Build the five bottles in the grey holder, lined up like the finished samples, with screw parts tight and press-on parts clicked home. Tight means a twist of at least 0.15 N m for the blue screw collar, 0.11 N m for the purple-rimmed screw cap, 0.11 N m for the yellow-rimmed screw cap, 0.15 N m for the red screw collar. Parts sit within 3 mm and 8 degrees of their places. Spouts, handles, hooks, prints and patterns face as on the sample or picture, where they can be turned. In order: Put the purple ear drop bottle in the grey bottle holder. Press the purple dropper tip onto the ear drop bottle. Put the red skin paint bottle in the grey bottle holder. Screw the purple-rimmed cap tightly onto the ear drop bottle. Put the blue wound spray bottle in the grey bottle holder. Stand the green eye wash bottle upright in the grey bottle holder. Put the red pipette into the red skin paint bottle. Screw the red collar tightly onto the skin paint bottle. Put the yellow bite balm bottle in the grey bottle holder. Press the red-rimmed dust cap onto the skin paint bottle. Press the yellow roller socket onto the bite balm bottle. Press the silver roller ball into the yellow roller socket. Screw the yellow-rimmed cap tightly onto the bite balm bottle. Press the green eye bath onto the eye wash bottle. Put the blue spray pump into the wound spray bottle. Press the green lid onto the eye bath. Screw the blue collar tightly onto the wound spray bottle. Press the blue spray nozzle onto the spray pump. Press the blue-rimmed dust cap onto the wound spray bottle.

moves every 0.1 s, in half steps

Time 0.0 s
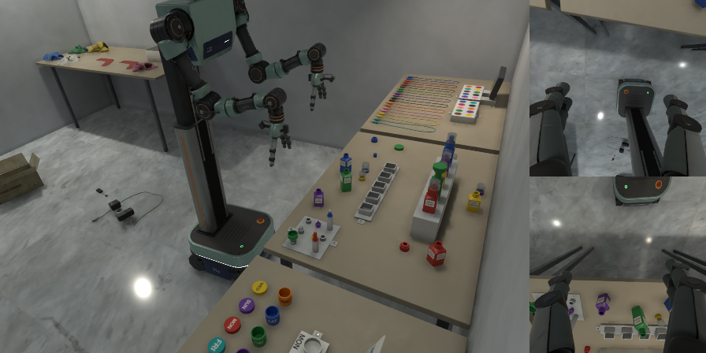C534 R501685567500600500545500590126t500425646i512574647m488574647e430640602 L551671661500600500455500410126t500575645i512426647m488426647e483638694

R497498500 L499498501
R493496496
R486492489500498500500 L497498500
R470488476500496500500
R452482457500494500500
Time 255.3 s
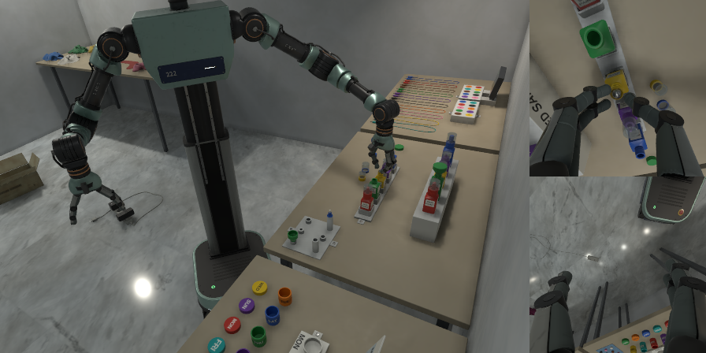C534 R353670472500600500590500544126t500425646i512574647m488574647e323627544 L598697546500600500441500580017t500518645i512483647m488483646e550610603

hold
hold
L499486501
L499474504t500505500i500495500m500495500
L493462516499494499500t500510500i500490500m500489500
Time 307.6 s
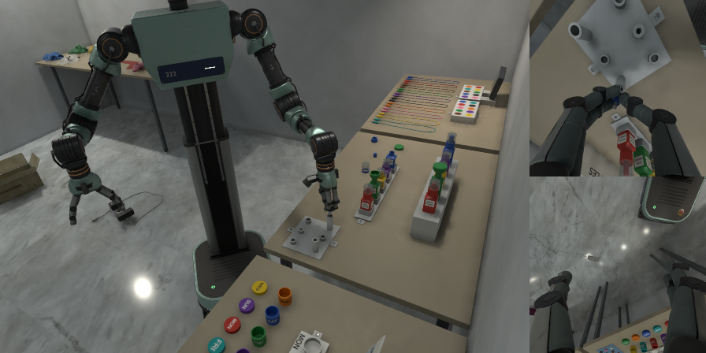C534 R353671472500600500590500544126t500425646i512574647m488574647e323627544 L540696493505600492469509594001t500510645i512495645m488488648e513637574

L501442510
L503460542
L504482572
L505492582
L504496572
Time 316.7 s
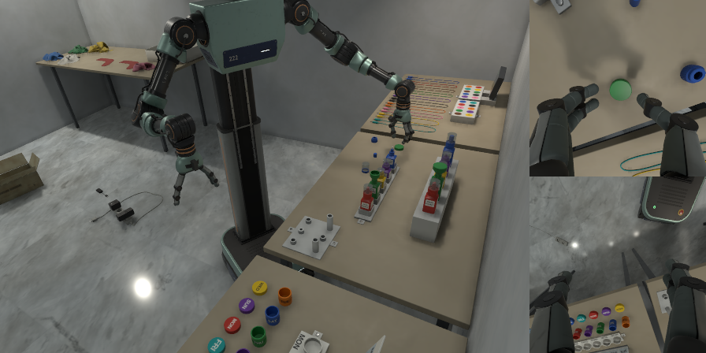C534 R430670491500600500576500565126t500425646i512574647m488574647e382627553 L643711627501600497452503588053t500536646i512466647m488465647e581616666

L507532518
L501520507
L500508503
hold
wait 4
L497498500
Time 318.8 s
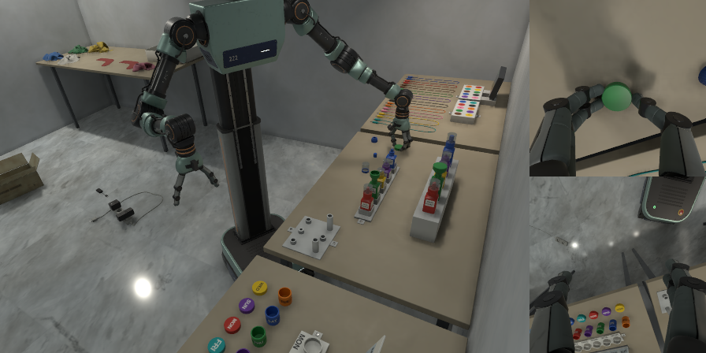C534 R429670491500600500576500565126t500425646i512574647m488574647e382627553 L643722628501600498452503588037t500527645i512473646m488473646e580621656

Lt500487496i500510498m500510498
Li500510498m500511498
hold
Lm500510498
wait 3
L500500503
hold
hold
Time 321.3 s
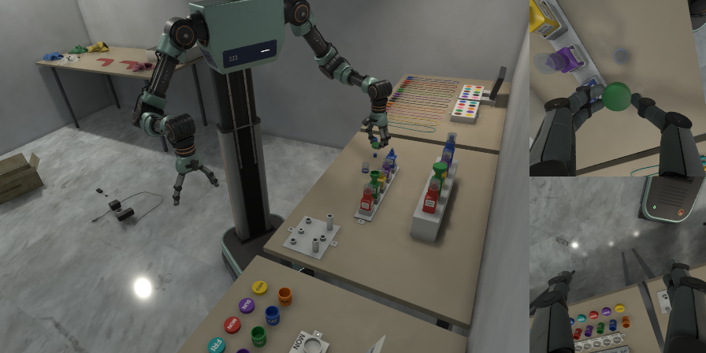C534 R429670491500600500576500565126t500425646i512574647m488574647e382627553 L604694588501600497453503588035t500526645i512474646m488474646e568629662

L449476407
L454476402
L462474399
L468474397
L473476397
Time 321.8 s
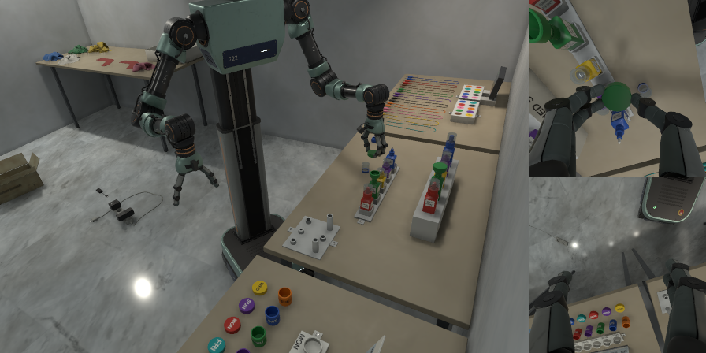C534 R429671491500600500576500565126t500425646i512574647m488574647e382627553 L593688560501600498453502588035t500526645i512474646m488474646e555638634

L479478397
L482480400
L482482400
L485488417
L486494432
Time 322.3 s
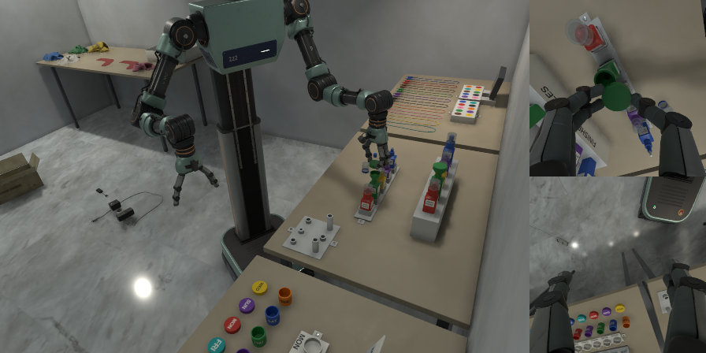C534 R429671491500600500576500565126t500425646i512574647m488574647e382627553 L589684534501600498454502589035t500526645i512474646m488474646e549633607

L492502458
L496506479
L497506494
L500500500
hold
hold
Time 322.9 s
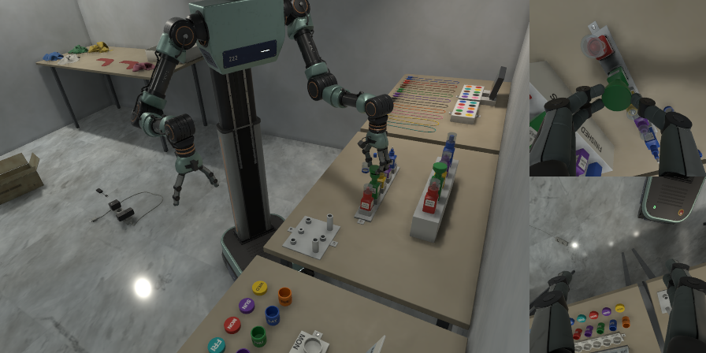C534 R429671491500600500576500565126t500425646i512574647m488574647e382627554 L588685530501600498454503589035t500526645i512474646m488474646e549630601

L500498503500502500500
hold
hold
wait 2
L503500503
hold
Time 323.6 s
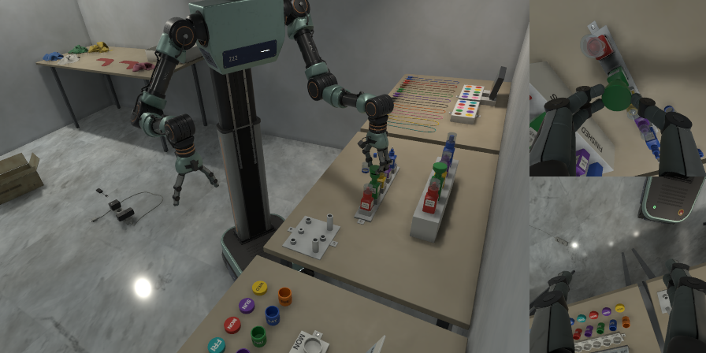C534 R429671491500600500576500565126t500425646i512574647m488574647e382627553 L588685530501600498454503589035t500526645i512474646m488474646e549630601

hold
hold
L501502504
L501508504
L501514504500498500500
L500518503
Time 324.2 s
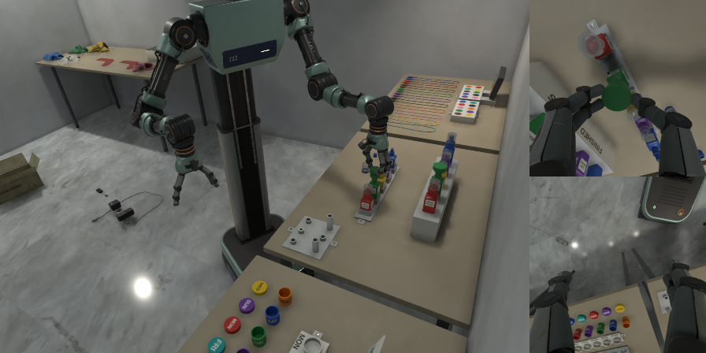C534 R429671491500600500576500565126t500425646i512574647m488574647e382627553 L588687530501600498454502589035t500526645i512474646m488474646e549630601

L501516501
L500512503
L501504501
hold
hold
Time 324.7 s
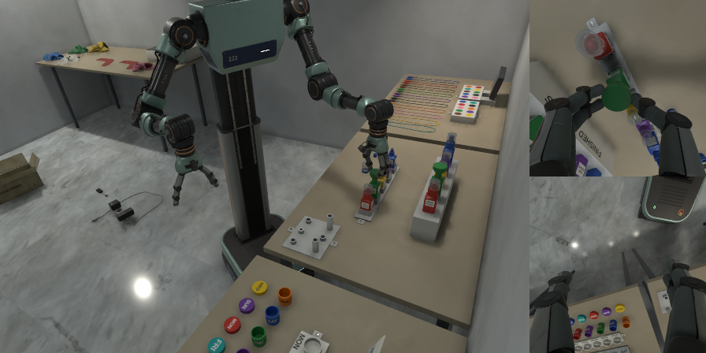C534 R429671491500600500576500565126t500425646i512574647m488574647e382627553 L588689530501600498454503589035t500526645i512474646m488474646e549630601

hold
Lt500494499i500505499m500505499
Lt500500501i500501500m500501500
Lt500501500i500498500m500498500
Lt500502499i500497500m500497500
Lt500503499i500496500m500496500
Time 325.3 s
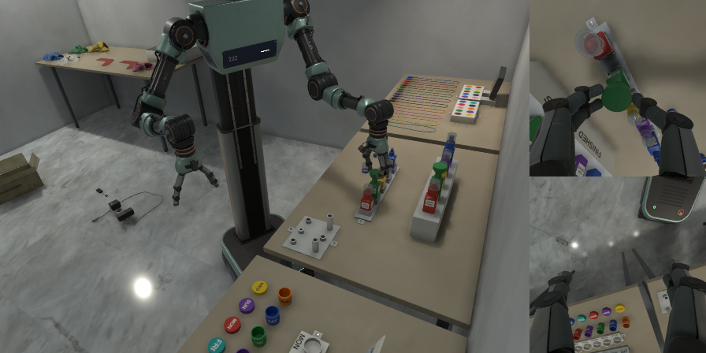C534 R429671491500600500576500565126t500425646i512574647m488574647e382627553 L588690530501600498454503589040t500528645i512472647m488471646e549630601

Lt500503500m500497500
Lt500503500i500497500
hold
Lt500504500i500497500m500497500
Li500497500
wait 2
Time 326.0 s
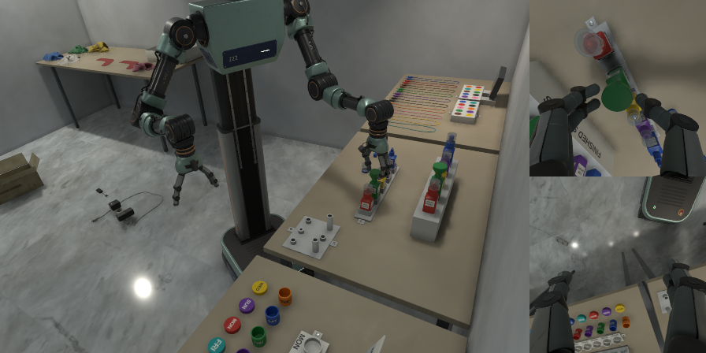C534 R429671491500600500576500565126t500425646i512574647m488574647e382627554 L588690530501600498454502589050t500534645i512467647m488467646e549630601

L500494503
L500484503501500501500
L500480503
L500478503501500501500
L499484504
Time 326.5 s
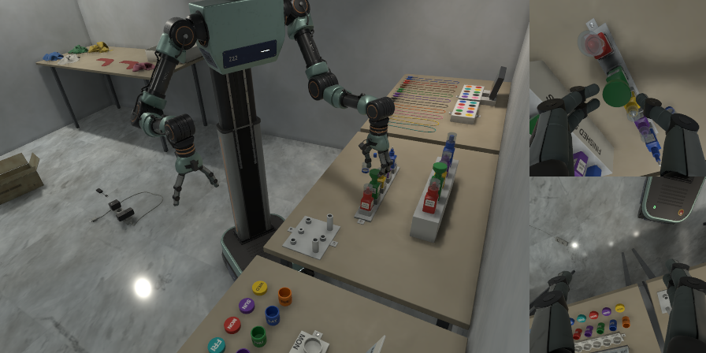C534 R429671491500600500576500565126t500425646i512574647m488574647e382627553 L588687530500600499454501589051t500534645i512467647m488467646e549630601

L500492503501500501500
hold
hold
Lt500492500i500508500m500508500
Lt500489500i500512500m500512500
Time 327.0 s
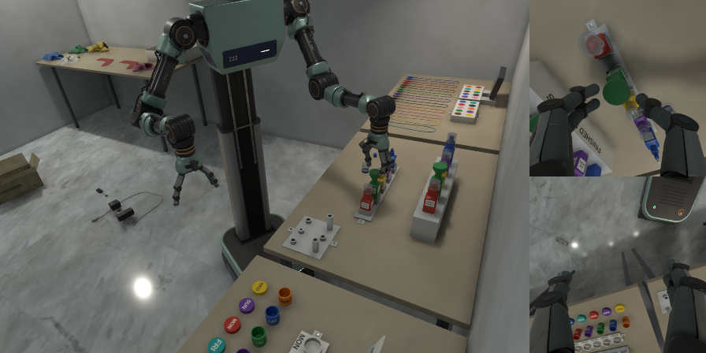C534 R429671491500600500576500565126t500425646i512574647m488574647e382627553 L588686530500600500454500589048t500533645i512468647m488468646e550629600

Lt500489500i500512500m500512500
Lt500489500i500512500m500512500
Lt500490500i500510500m500510500
Lt500490497i500509498m500508498
Lt500499500i500503500m500502500
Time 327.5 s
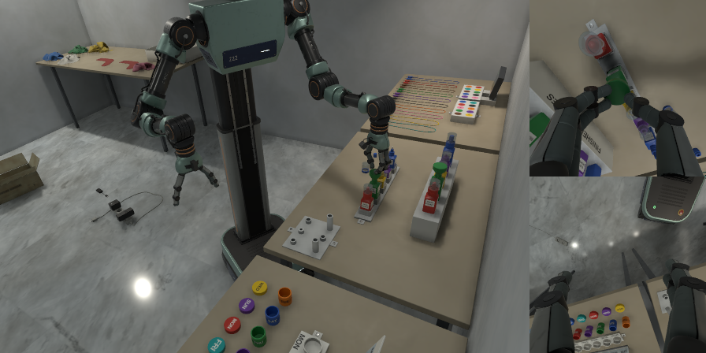C534 R429671491500600500576500565126t500425646i512574647m488574647e382627553 L588686530500600500454500589014t500516645i512485646m488485646e550629600

Lt500493498i500506498m500506498
Lt500479490i500518493m500518493
Lt500500501i500501500m500501500
Lt500489495i500510496m500510496
Lt500510506i500492504m500492504
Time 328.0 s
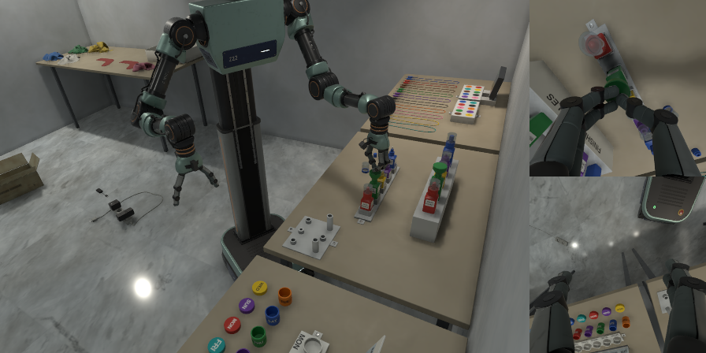C534 R429671491500600500576500565126t500425646i512574647m488574647e382627553 L588686530500600500454500589000t500507642i512494644m488493644e550629600

L500500503t500508504i500493503
L500506503
L500514503
L500522503
L499528504m500497501
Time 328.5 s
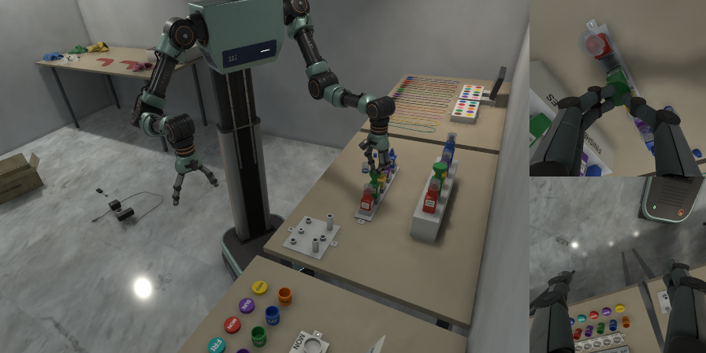C534 R429670491500600500576500565126t500425646i512574647m488574647e382627554 L588687530500600499453501589007t500514645i512489646m488489646e550629600

L499532504t500502501i500497501
L500534503
Lm500496501
Li500498501m500498501
Lt500495498i500504499m500504499
Lt500487495i500510497m500510497
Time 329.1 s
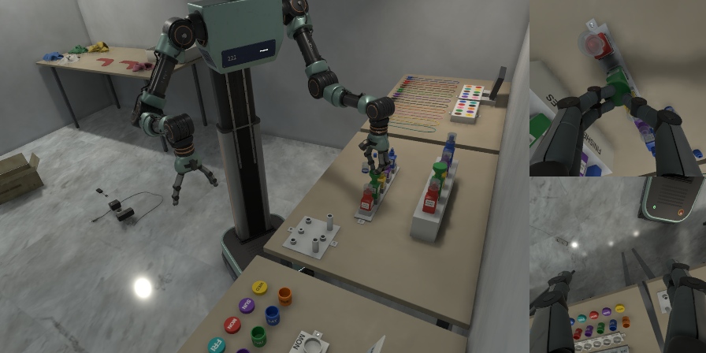C534 R429670491500600500576500565126t500425646i512574647m488574647e383627553 L588687530500600499453501589008t500514644i512489645m488489645e550629599

L500526506t500488496i500508497m500508497
L499512507t500498500i500499500m500499500
L501490521501496501500t500515505i500485504m500485504
L506468540501490501500t500524505i500477504m500477504
L514462562500482500500t500523503i500478503m500479503
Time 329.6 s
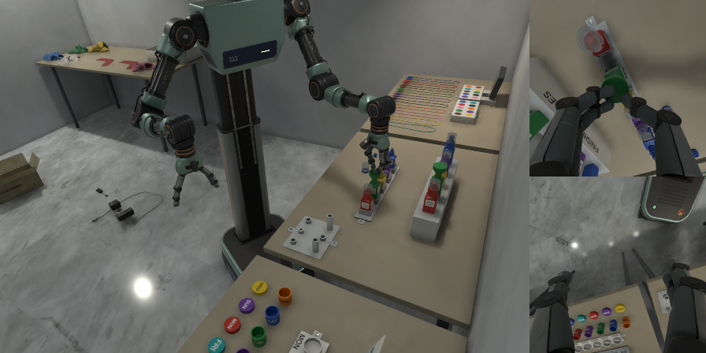C534 R429671490500600500576500565126t500425646i512574647m488574647e382627553 L589685532500600500451500587016t500517645i512484646m488484646e550631602

L520480588500472500500t500512501i500488501m500488501
L522504599501468499500
L527514598501466499500
L527518592500462500500
L524520589500462500500
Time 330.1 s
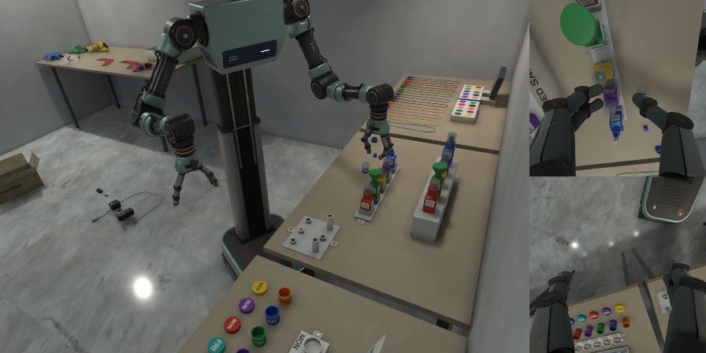C534 R429670491500600500576500565126t500425646i512574647m488574647e382627553 L595685556501600500427501569040t500529646i512472647m488472647e555637625

L521520583500464500500
L520518582501464499500
L520518579501464499500
L520518576500464500500
L520520576500462500500
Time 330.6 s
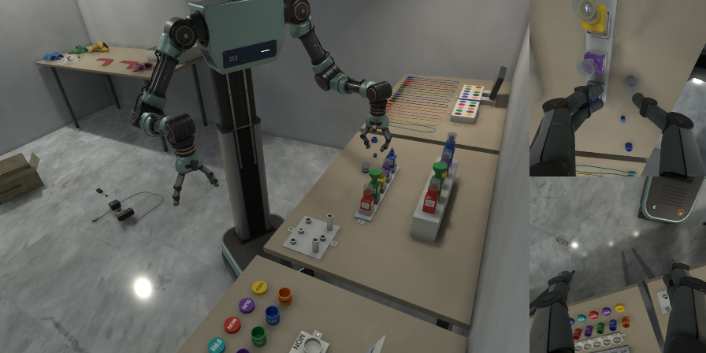C534 R429670491500600500576500565126t500425646i512574647m488574647e382627553 L600690576502600501410501544040t500529646i512472647m488472647e562635647

L520518576499462499500
L520518576499464499500
L520518576500464500500
L518518575500464500500
L518518575500464497500
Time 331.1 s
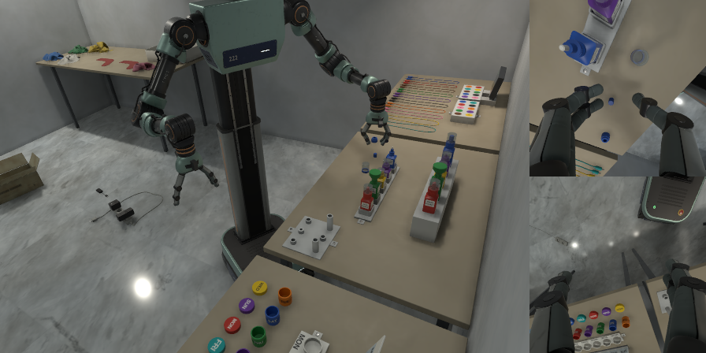C534 R429670491500600500576500565126t500425646i512574647m488574647e382627553 L606696598502600501400502508040t500529646i512472647m488472647e569626667

L518518578500464497500
L518520581500462500500
L520520582500464500500
L522520585499464499500
L522522588500464497500
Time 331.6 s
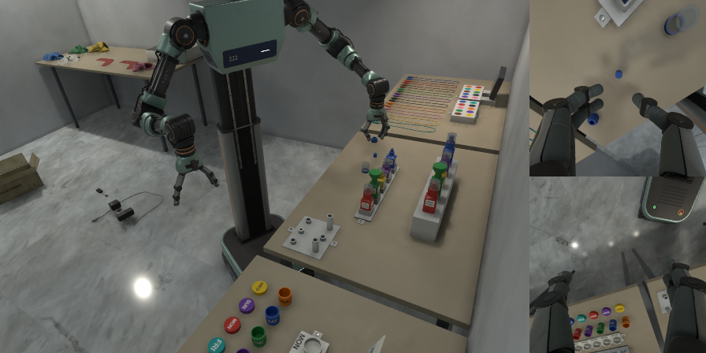C534 R429670491500600500576500565126t500425646i512574647m488574647e382627553 L611701619503600502403503474040t500529646i512472647m488472647e576610682

L524524595500462497500
L522526593499466499500
L524528595499470499500
L521528583500478500500
L515526567500486500500
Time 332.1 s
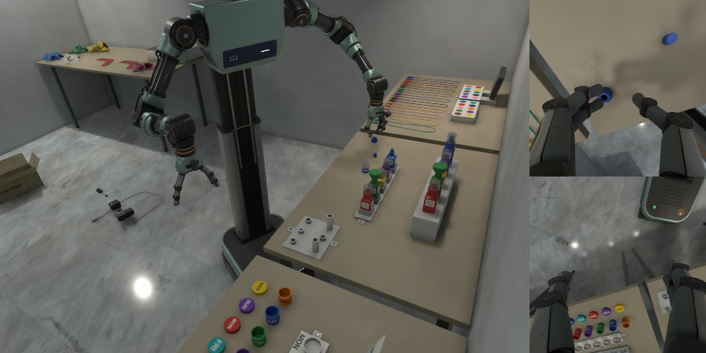C534 R429670491500600500576500565126t500425646i512574647m488574647e382627553 L618709643503600502415504447040t500529646i512472647m488472647e580597689

L510522547
L503516528
L500510514
hold
hold
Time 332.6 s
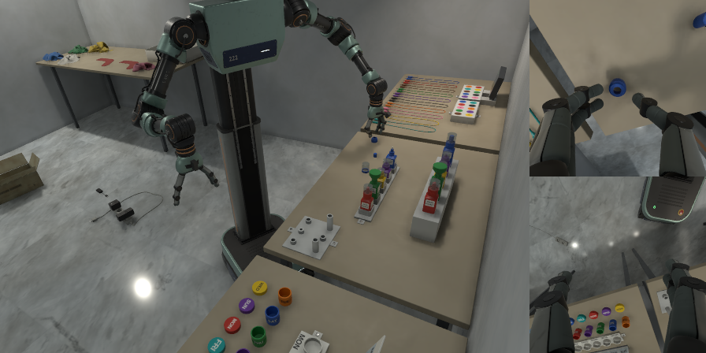C534 R429670491500600500576500565126t500425646i512574647m488574647e383627553 L619713650503600502417504445040t500529646i512472647m488472647e578599690

hold
hold
hold
L499498499
hold
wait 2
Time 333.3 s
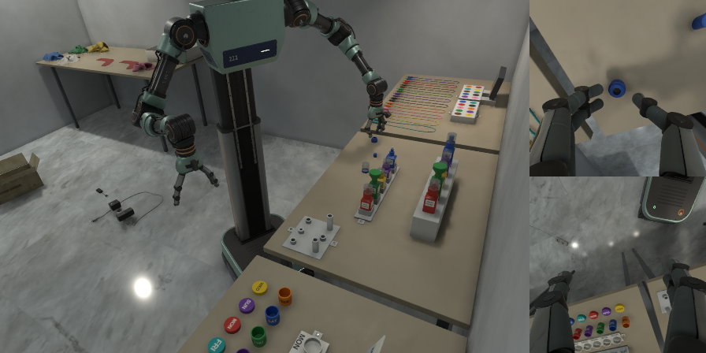C534 R430670491500600500576500565126t500425646i512574647m488574647e383627553 L619713650504600502417504445040t500529646i512472647m488472647e578599690

L499506501
L499516501
L496528501
L497532500t500495500i500504500m500504500
L497528500t500488500i500512500m500512500
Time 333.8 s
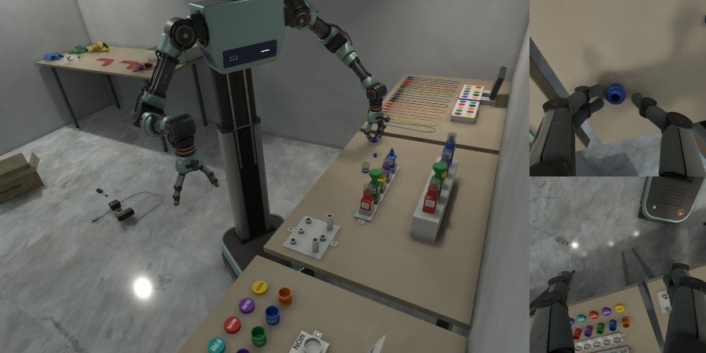C534 R429670491500600500576500565126t500425646i512574647m488574647e383627553 L619719650503600502417504445036t500527646i512474647m488474647e574607688

L499518501t500488500i500512500m500512500
Lt500495498i500505499m500504499
Lt500488495i500509497m500509497
Lt500481491i500514494m500514494
Lt500480491i500516494m500516494
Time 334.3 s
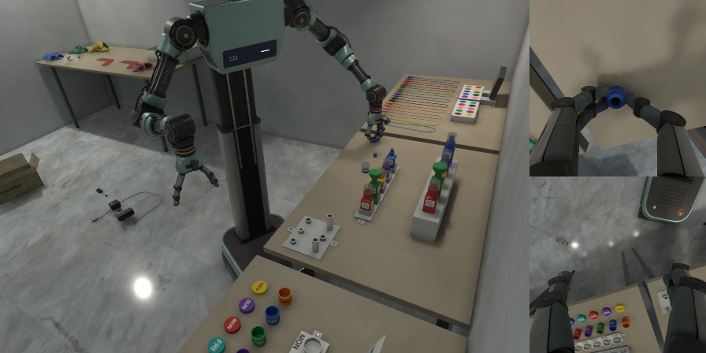C534 R429670491500600500576500565126t500425646i512574647m488574647e383627553 L619721650504600502417504445020t500518644i512481646m488481646e572609687

Lt500481492
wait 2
L497486500500498500500
L499470499500496500500
L500450486500488500500
L500434469500478500500
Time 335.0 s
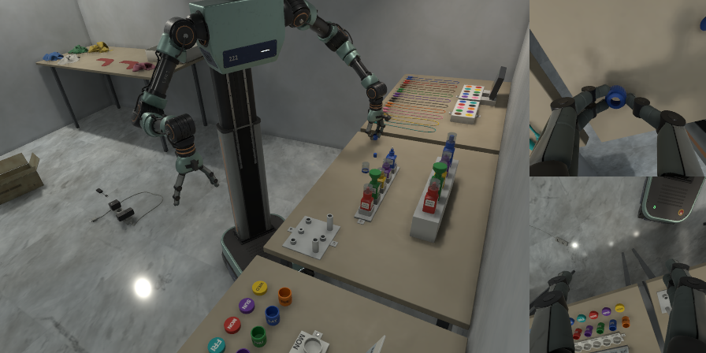C534 R429670491500600500576500565126t500425646i512574647m488574647e383627553 L619715648504600502419504441019t500518644i512481646m488481646e576603689

L497432449500470500500
L497438432500464500500
L497450426499462501500
L499456425499462501500
L499464428500462500500
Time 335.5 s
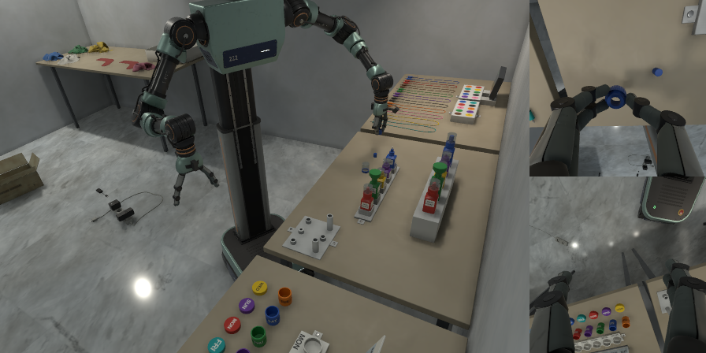C534 R430671491500600500576500565126t500425646i512574647m488574647e383627553 L619701631502600503441504419019t500518644i512481646m488481646e583597685

L497468429500464500500
L497472429500464500500
L497474426500462500500
L497476426500464500500
L497474424499464499500
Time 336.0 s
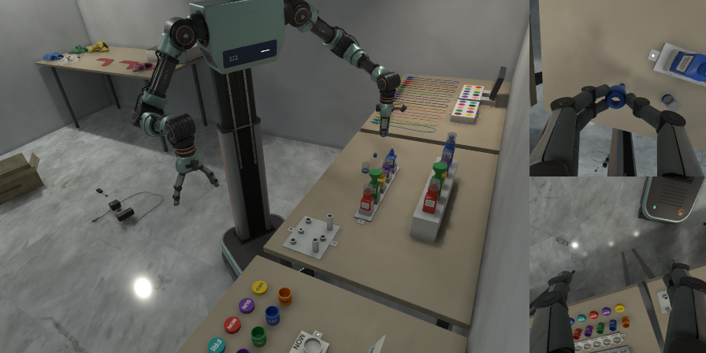C534 R429670491500600500576500565126t500425646i512574647m488574647e382627553 L619694611501600504472504404019t500518644i512481646m488481646e580612675

L497474421501464499500
L497474418501464499500
L497474412500464500500
L497476415500468500500
L497482424500478500500
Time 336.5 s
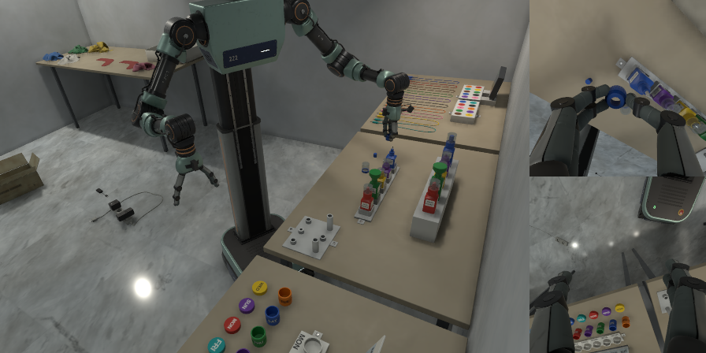C534 R429670491500600500576500565126t500425646i512574647m488574647e382627553 L619688591500600504502504400019t500518644i512481646m488481646e575626653

L497490438500486497500
L497498460
L499502479500498500500
L499504493
hold
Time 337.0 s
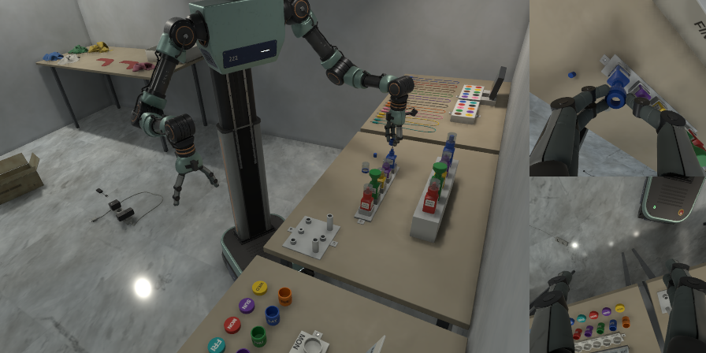C534 R429671491500600500576500565126t500425646i512574647m488574647e382627553 L618687578500600505511505401019t500518644i512481646m488481646e573629641

L500498503499500499500
hold
hold
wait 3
L500500503
hold
